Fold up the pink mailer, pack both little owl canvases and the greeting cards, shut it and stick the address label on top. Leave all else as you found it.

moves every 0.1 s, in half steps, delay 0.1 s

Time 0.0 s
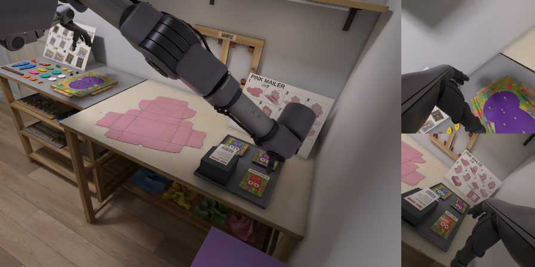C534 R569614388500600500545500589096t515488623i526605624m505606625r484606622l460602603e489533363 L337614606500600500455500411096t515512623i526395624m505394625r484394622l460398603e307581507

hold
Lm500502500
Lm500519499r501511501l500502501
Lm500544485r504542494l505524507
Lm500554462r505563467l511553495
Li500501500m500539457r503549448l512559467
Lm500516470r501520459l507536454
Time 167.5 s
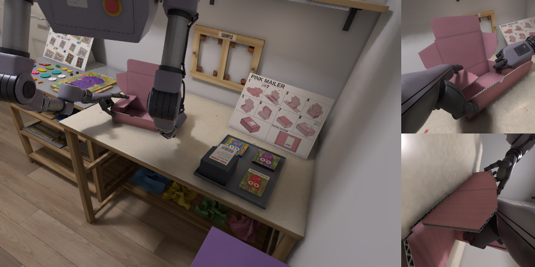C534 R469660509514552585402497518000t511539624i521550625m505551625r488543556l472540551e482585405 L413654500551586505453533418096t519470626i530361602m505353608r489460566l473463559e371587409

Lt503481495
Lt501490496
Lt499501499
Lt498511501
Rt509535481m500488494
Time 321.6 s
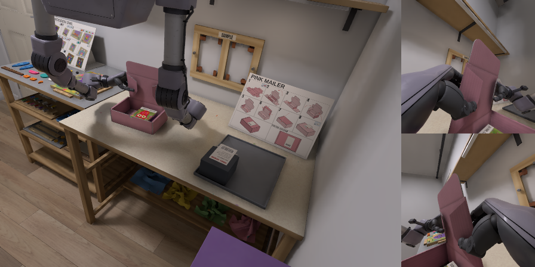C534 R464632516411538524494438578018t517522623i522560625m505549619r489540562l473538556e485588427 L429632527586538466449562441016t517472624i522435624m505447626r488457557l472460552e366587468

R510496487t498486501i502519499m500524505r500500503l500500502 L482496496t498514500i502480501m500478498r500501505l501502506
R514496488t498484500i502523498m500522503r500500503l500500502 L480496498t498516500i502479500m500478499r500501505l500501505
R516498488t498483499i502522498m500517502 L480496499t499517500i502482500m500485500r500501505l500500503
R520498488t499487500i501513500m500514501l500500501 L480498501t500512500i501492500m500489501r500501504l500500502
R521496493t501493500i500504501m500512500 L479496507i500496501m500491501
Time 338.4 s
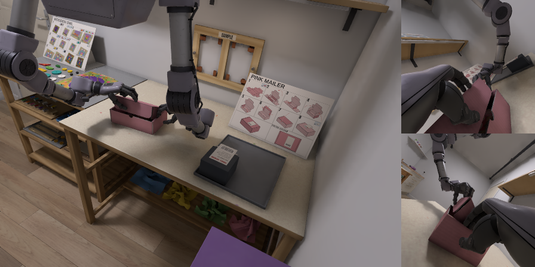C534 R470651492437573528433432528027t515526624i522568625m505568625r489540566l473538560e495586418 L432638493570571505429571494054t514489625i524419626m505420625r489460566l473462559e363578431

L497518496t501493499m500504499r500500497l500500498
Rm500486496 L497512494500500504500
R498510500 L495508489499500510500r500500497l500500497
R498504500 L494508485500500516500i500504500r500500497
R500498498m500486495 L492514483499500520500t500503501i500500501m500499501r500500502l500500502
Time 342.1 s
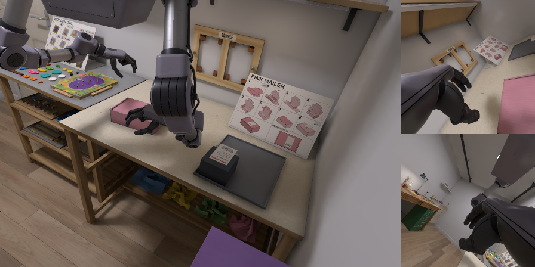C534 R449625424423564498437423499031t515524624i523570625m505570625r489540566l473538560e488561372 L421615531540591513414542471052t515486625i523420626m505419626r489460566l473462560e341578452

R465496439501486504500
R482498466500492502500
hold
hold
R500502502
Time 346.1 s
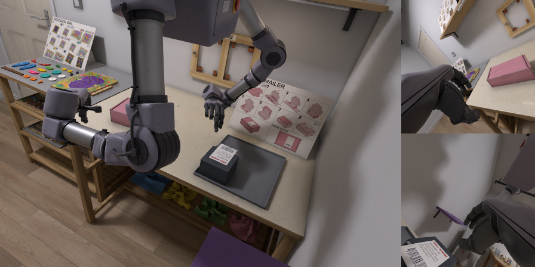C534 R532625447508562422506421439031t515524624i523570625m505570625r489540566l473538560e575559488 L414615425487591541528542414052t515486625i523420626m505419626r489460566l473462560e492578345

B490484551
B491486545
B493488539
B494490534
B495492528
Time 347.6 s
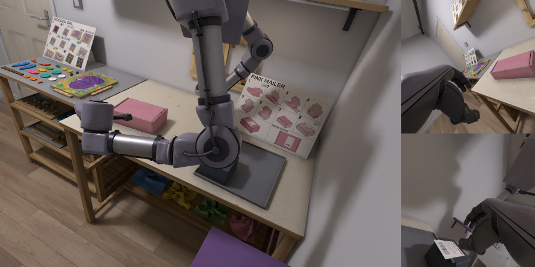C534 R537629460524559423518419444031t515524624i523570625m505570625r489540566l473538560e567562508 L425615415479591537546542422052t515486625i523420626m505419626r489460566l473462560e519578352

R507588495483504494500
R510586481482502496500
R515572464486502496500
R516544450
R516518450
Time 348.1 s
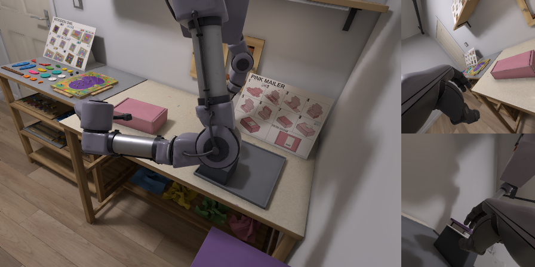C534 R540648453523546415512411455031t515524624i523570625m505570625r489540566l473538560e550576502 L425615415479591537546542422052t515486625i523420626m505419626r489460566l473462560e519578352

R515506462502498500500
R509502475
R503500488
R500500496500500500500
hold
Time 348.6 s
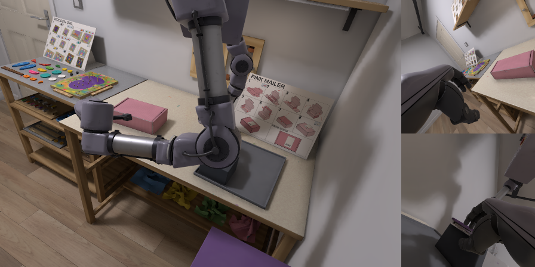C534 R542649447524547415513412455031t515524624i523570625m505570625r489540566l473538560e551576498 L425615415479591537546542422052t515486625i523420626m505419626r489460566l473462560e519578352

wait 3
Rt500504500i500496500m500496500
Rt500506500i500495500m500495500
Ri499495500m500495500
Rt500505500i499495500m500495500
Rt500504500i499495500m500495500
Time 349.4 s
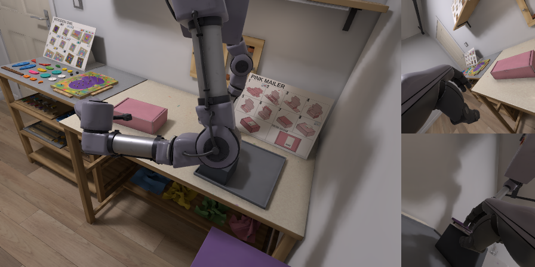C534 R542649447524547415513412455020t515529624i522564625m505565625r489540566l473538560e551576498 L425615415479591537546542422052t515486625i523420626m505419626r489460566l473462560e519578352

Rt500504500i499494500m500495500
Rt500504500i499494500m500494500
Rt500505500i499494500m500494500
Rt500505500i499494500m500494500
Rt500505500i499494500m500494500
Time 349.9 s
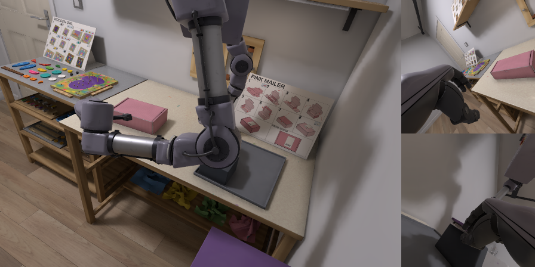C534 R542649447524547415513412455005t515536625i521556626m505556626r489540566l473538560e551576498 L425615415479591537546542422052t515486625i523420626m505419626r489460566l473462560e519578352

Rt500505500i500498499m500499499
Rt500506500i500499499
Rt500505498i499494498m500495498l500500499
Rt501510496i499492497m500491497r500500497l500500497
Rt502513494i499490496m500489495
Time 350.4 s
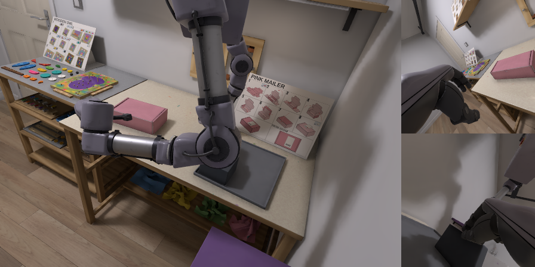C534 R542648447524547415513411455000t515540625i521552626m505554626r489540565l473538559e551576498 L425615415479591537546542422052t515486625i523420626m505419626r489460566l473462560e519578352

Ri499492497m500491496r500500497l500500497
Rr500500497l500500498
Rt502514495l500500498
Rr500500497l500500498
hold
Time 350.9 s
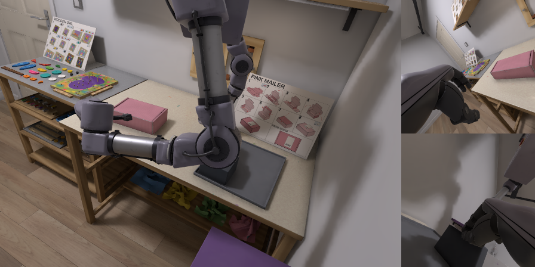C534 R542648447524546415513411456000t515540624i521551626m505554626r489540559l473538554e551576498 L425615415479591537546542422052t515486625i523420626m505419626r489460566l473462560e519578353

Rr500501497l500501498
R500492500
R500470500
R500440502i500495498r500501499l500501498
R500414504
R497400506500502500500
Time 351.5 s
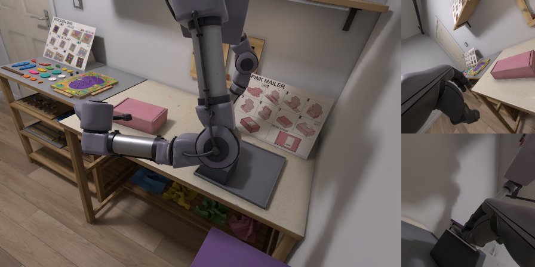C534 R542637447524547415513412454000t514539624i521549625m505551625r488542557l472539551e561569497 L425615415479591537546542422052t515486625i523420626m505419626r489460566l473462560e519578352

R492394503498504500500m500495497r500501499l500501499
R470410512498510500500
R438438527498520498500
R415468536498528498500
R404490540498532498500
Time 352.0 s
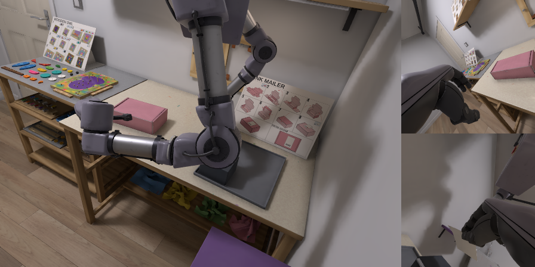C534 R530618452514548413507412453000t514539624i521549625m505551625r488543556l472540550e570560501 L425615415479591537546542422052t515486625i523420626m505419626r489460566l473462560e519578352

R402502540498532498500
R400506540500532500500
R402506540500532500500t503515494m500495498
R400506542500534498500
R400508540500534498500
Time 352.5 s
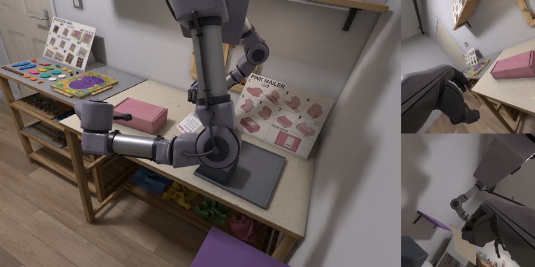C534 R506618461493547412494412453000t515539624i521549625m505551625r488543556l472540550e563566507 L425615415479591537546542422052t515486625i523420626m505419626r489460566l473462560e519578352

R400508540502534500500
R398506540502534500500
R400506540500534498500
R400508540500532498500
R402508540502532498500
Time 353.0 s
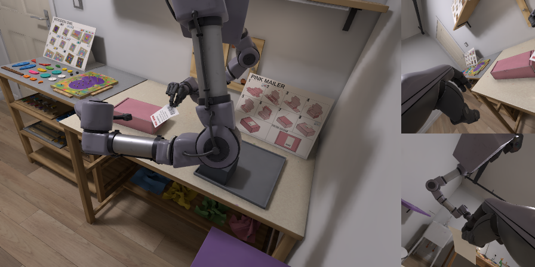C534 R480620471469547418479412457000t515539624i521549625m505551625r488543556l472540550e555572510 L425615415479591537546542422052t515486625i523420626m505419626r489460566l473462560e519578352

R398506540502534500500
R401506538502534500500
R399506538502534498500
R398506540500534498500
R401506538500534498500
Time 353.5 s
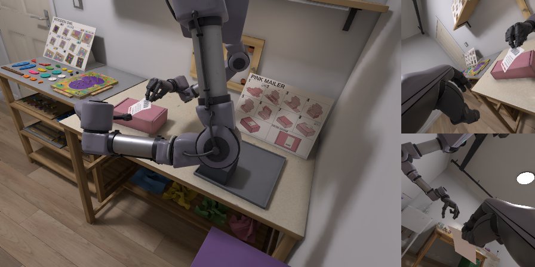C534 R453621482448549430467413464000t515539624i521549625m505551625r488543556l472540550e545578510 L425615415479591537546542422052t515486625i523420626m505419626r489460566l473462560e519578352

R401506538502534498500
R399506538502534498500
R399506538502534498500
R397506537502534498500
R401506538502532498500
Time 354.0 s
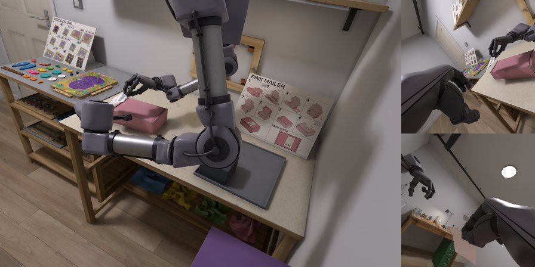C534 R426623492431550448457413475000t515539624i521549625m505551625r488543556l472540550e533583507 L425615415479591537546542422052t515486625i523420626m505419626r489460566l473462560e519578353

R399506538502532500500
R401506536502532498500
R407506533500530498500
R422506528500526498500
R447504520502518498500
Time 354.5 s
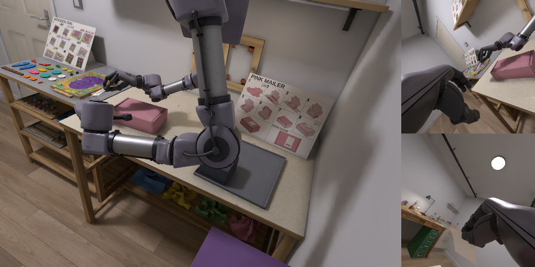C534 R401624501420550468451414487000t515539624i521549625m505551625r488543556l472540550e517587502 L425615415479591537546542422052t515486625i523420626m505419626r489460566l473462560e519578353

R475502509502510498500
Rt504516494i500496498
hold
hold
hold
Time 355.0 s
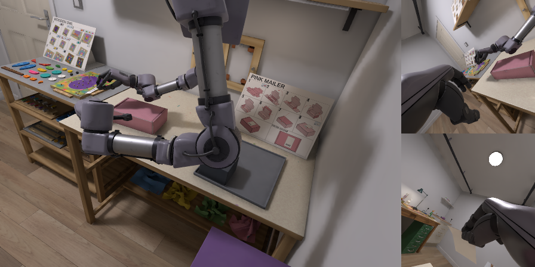C534 R396625503419551473449414489000t515539624i521549625m505551625r488543556l472540550e515588501 L425615415479591537546542422052t515486625i523420626m505419626r489460566l473462560e519578352

hold
B501503496
B502507490
B503512482
B504517475
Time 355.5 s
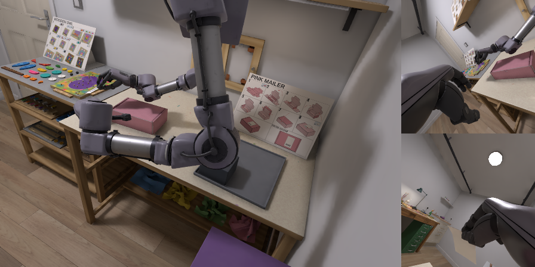C534 R396625504418551475449414490000t515539624i521549625m505551625r488543556l472540550e515588499 L424615414480591537544542421052t515486625i523420626m505419626r489460566l473462560e515578350

B506523467
B507528460
R498500500 B508532453
B510536447
B511539441
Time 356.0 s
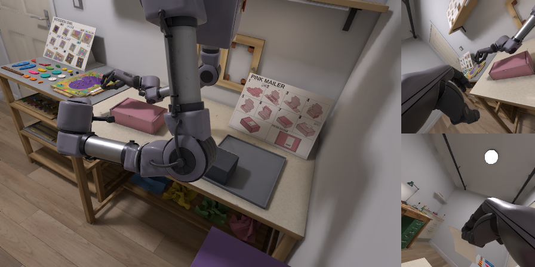C534 R401625506415552486448414498000t515539624i521549625m505551625r488543556l472540550e518588483 L416615414485591540533542415052t515486625i523420626m505419626r489460566l473462560e495578336

B512543436
B514546431
B515550426
B516552423
B517556418
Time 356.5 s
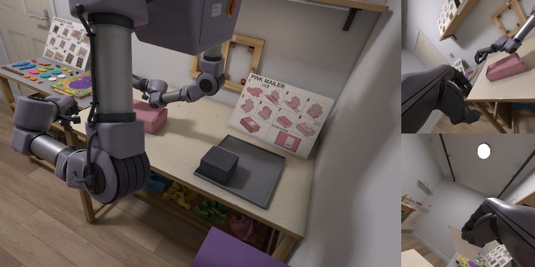C534 R410624509415551508449414510000t515539624i521549625m505551625r488543556l472540550e518588457 L402615416495591542511542410052t515486625i523420626m505419626r489460566l473462560e458578320

B517556417
B517556416
B518557414
B518558414
Ri500497499m500496498 B518559412
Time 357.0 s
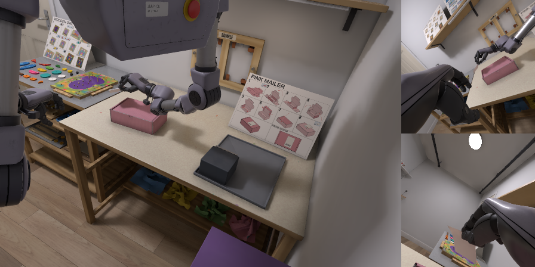C534 R422625509421552533455414525000t515539624i521549625m505551625r488543556l472540550e508588426 L385615422508591541483542411052t515486625i523420626m505419626r489460566l473462560e409578314

B517557415
B517556416
B517555418
B516553422
B515551425
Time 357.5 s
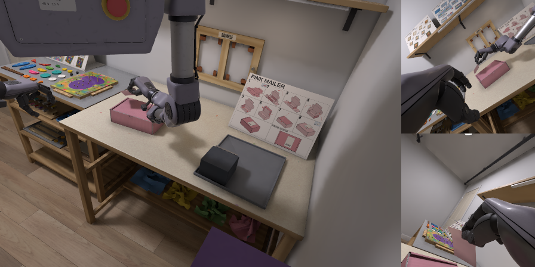C534 R432625505435552556465414538000t515540624i521550626m505551625r488543556l472540550e490588400 L371615434521591537456542420052t515486625i523420626m505419626r489460566l473462560e362578323

B514548429
B513546432
B512541438
B511538444
B509533451
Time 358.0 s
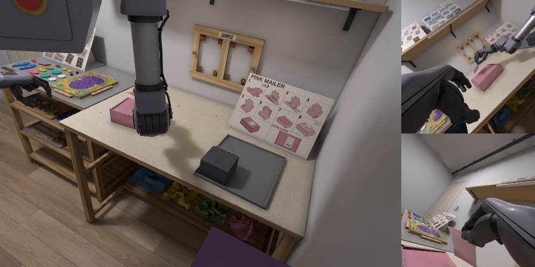C534 R440625499452551571476414546000t515540624i521550626m505551625r488543556l472540550e470588384 L362615447530591530437542435052t515486625i523420626m505419626r489460566l473462560e328578340

B508530456
B506525464
B505520471
B504514478
B502510485
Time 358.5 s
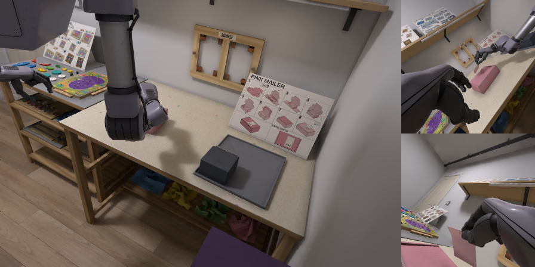C534 R443625496461551576482414548000t515540624i521550626m505551625r488543556l472540550e459588378 L360615453533591526430542443052t515486625i523420626m505419626r489460566l473462560e312578352

B501505493
hold
hold
hold
hold
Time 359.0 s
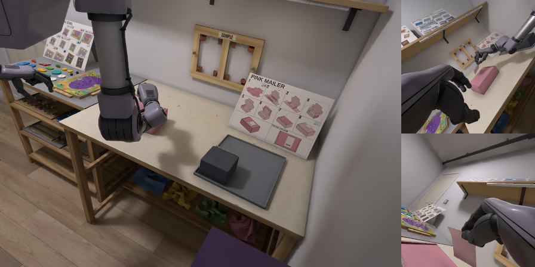C534 R444625496463551577483414549000t515540624i521551626m505551625r488543556l472540550e458588378 L359615454534591526429542444052t515486625i523420626m505419626r489460566l473462560e310578354

Rt502516494i500494498
hold
hold
R498518502
R496538501500498500500
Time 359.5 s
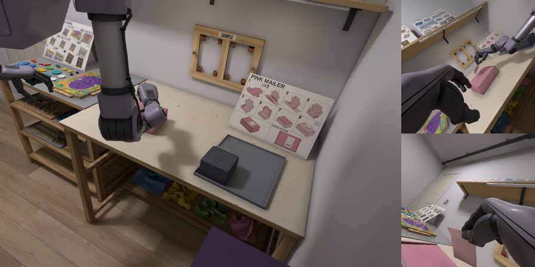C534 R443625496463551577483414549000t515541624i521551626m505552625r488543556l472540550e457588378 L359615454534591526429542444052t515486625i523420626m505419626r489460566l473462560e310578354

R494558499498496502500
R495566495496496501500
R495564491494498501500
R495552489494500501500
R497538492496500501500
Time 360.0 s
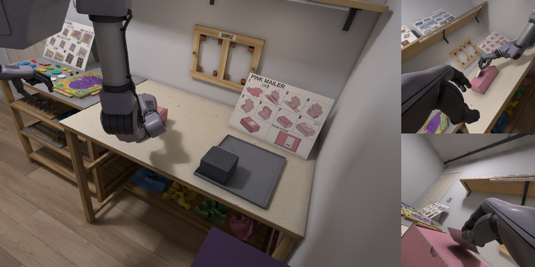C534 R442641494460553575483416551000t515541624i521551626m505552625r488543556l472540550e455588387 L359615454534591526429542444052t515486625i523420626m505419626r489460566l473462560e310578353

R499524496
R500512498498500500500
hold
hold
R500500500
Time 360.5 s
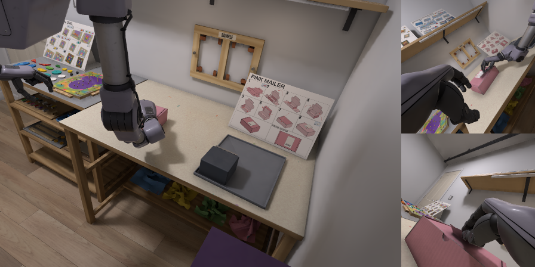C534 R442644493460554574483416552000t515541624i521551626m505552625r488543556l472540550e455588389 L359615454534591526429542444052t515486625i523420626m505419626r489460566l473462560e310578354

R500500500498500500500t502511496i500495498m500497499
R498498502493500493500t501504499i500498500m500499500
R497496506488498484500t500499500i500501500m500501500
R497494506486498480500
R497494506484498480500i500501500
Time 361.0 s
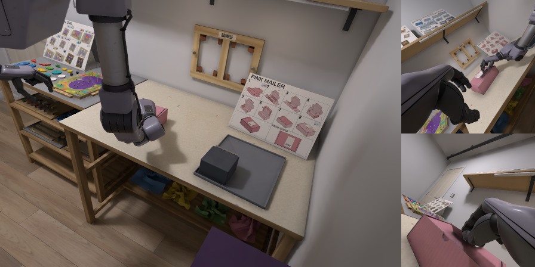C534 R441644494464561570477421557000t515540624i521552626m505553626r488543556l472540550e456588385 L359615454534591526429542444052t515486625i523420626m505419626r489460566l473462560e310578354

R495494505480498483500t500499500i500501500m500501500
R497494510475500487500t500497500i500503500m500503500
R497494512471500486500t500492500i501508500m500507500r500499503l500499503
R495494511471500486500t500487500i501514501m500510500r500499505l500499504
R495494511471500486500t500483500i501512500m500511500r500499505l500499504
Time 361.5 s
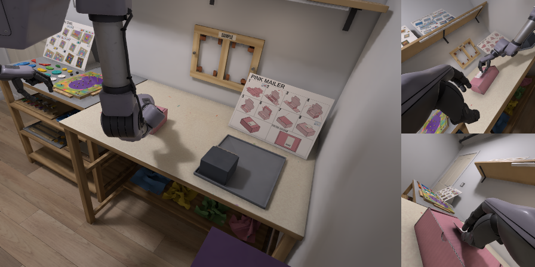C534 R440644496475581553465441573014t515532624i522561626m505560626r488542559l472539553e459588382 L359615454534591526429542444052t515486625i523420626m505419626r489460566l473462560e310578354

R495496511471500486500t500482499i501511499m500511500r500499505l500499505
R495496511473498489500t500482499i501509499m500511500r500499505l500499504
R495498511471498488500t500483499i501509500m500509500r500499504l500499504
R495500511469498488500t500488499
R495504511469500488500t500494499i500502500
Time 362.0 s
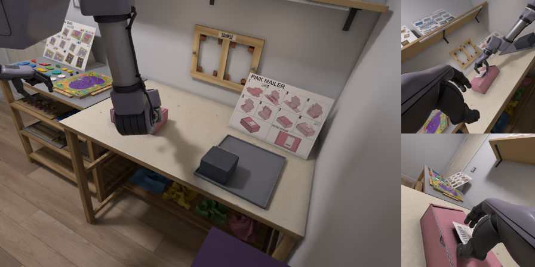C534 R439643498484593533460463584052t515508623i523575626m505575626r489540565l473538559e467587388 L359615454534591526429542444052t515486625i523420626m505419626r489460566l473462560e310578354

R495504511469500486500t500499500
R495504511471500486500t499502501
R497506512469500486500t500505501
R495506511469500488500t500507501
R495506509469500488500t500507500
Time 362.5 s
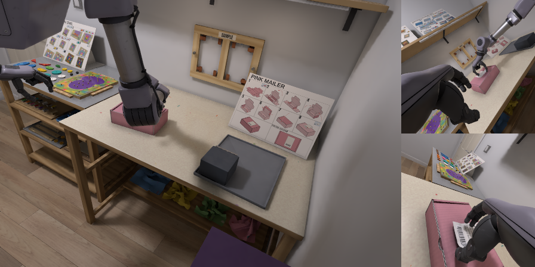C534 R439645500497600508457492590054t515507624i523576626m505576626r489540566l473538560e467586399 L359615454534591526429542444052t515486625i523420626m505419626r489460566l473462560e310578353

R497508508473498489500t500507500
R500512502483498492500t500507500
R500514500
R500512498i500499500m500498500
Rt499512499i500495499m500495498r500500499l500500499
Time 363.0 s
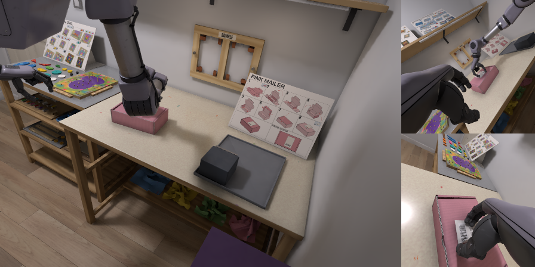C534 R438647501503600493457508590048t516512624i523575625m505576626r489540566l473538560e465585406 L359615454534591526429542444052t515486625i523420626m505419626r489460566l473462560e310578354

R500512496t500520498i499492499m500491498r500500497l500500497
Rt500516498i499494499m500495498
R500510496t500512499i500495500m500499500r500500498
R501510494t499506500i500500501m500507502
R503510492t499495500i501510501m500516502r500500502l500500502
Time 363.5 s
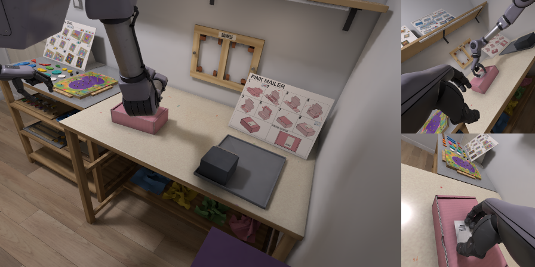C534 R438647501503600493457507590042t516515624i523575625m505569624r489540563l473538557e465585406 L359615454534591526429542444052t515486625i523420626m505419626r489460566l473462560e310578354

R503510488t499488500i502516500m500520501r500500503l500500503
R503510488t499485500i502518500m500515500r500500503
R503508488t500484499i501515499m500513500
R501508490t500495499i501512499m500512500
R501508492m500511501
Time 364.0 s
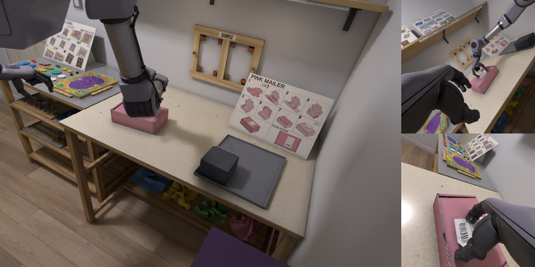C534 R439647499503600493457507590076t515500624i525594625m505588624r489540566l473538560e465585404 L359615454534591526429542444052t515486625i523420626m505419626r489460566l473462560e310578354

R501508490t500501500i500499500
R501508490i500496501m500510502
R501508490
R501508492496500500500m500509501
R501508492i500499500
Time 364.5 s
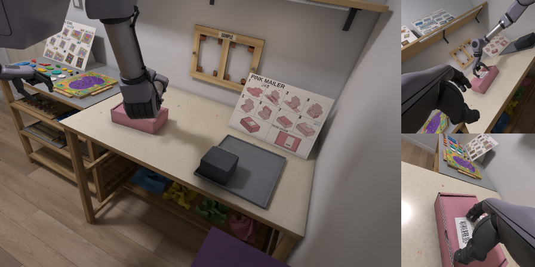C534 R440647498504600494457507590076t515501624i525592625m505593625r489540566l473538560e466585402 L359615454534591526429542444052t515486625i523420626m505419626r489460566l473462560e310578354

R501498494m500507501
R500486496498500500500m500506501
R499482510504506502500m500503501
R501482524508514503500m500495500
R500492532511518505500m500493499
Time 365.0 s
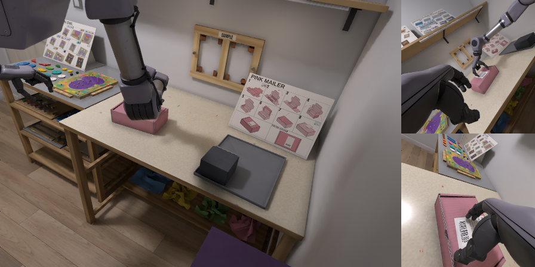C534 R440644499503600495460506592079t515501624i525592625m505599626r489540566l473538560e466585402 L359615454534591526429542444052t515486625i523420626m505419626r489460566l473462560e310578354

R500504534515520506500m500494499
R499522526512516503500
R500532518508512503500
R499530510
R500522502
